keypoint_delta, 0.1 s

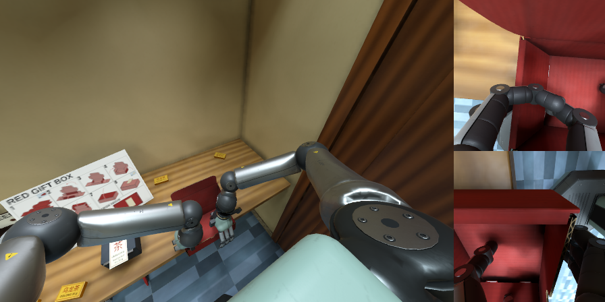R -38 751 300, -16 98 -7, 56 3 -83, 96, tips 0 -59 145, 23 54 147, 0 54 147, -23 54 147. L -176 722 266, -28 91 30, 85 9 51, 26, tips 0 19 140, 23 22 97, 0 -24 147, -23 -24 147. Base. Camera 1549, 0 66 75, 100 0 0

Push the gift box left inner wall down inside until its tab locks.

R501511504512508482507491490t500502500i500500500m500500500r500500500 L502502499487498492513501508t500499500i500500500m500505499r500502500 B500500500
